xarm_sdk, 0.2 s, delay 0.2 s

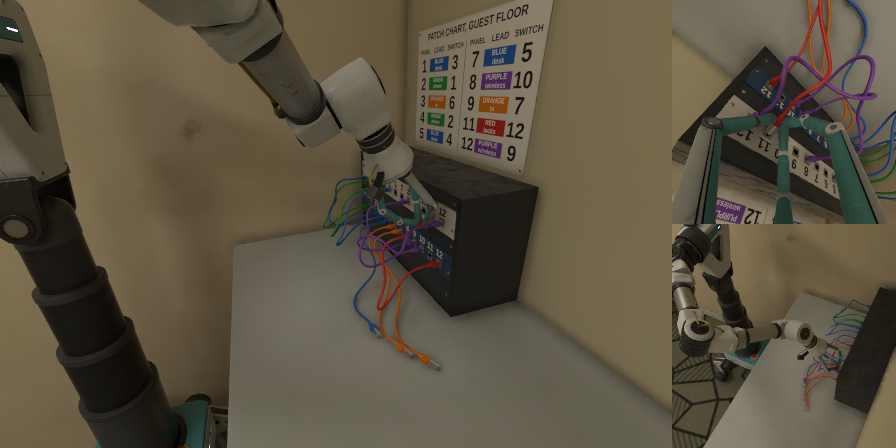R 697 -155 1003, 49 21 -84, -33 94 5, 6, tips 0 -20 198, 4 1 200, -4 1 199. Base. Camera 395 -685 1262, 22 89 -40, 96 -27 -6
arm.set_servo_cartesian([697.2, -155.2, 1003.0, 176.8, 32.4, -162.4])
arm.set_gripper_position(30)
arm.move_thumb(0.0, -20.0, 197.8)
arm.move_index(4.4, 1.4, 199.5)
arm.move_middle(-3.5, 1.3, 199.4)
base.move(0.0, 0.0, 0.0)

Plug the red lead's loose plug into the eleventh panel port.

arm.set_servo_cartesian([700.4, -152.5, 1006.6, 172.2, 23.8, -170.5])
arm.set_gripper_position(76)
arm.move_thumb(0.0, -9.2, 195.0)
arm.move_index(-14.6, -8.6, 190.5)
arm.move_middle(14.4, -8.7, 190.4)
base.move(0.1, 0.0, 0.0)
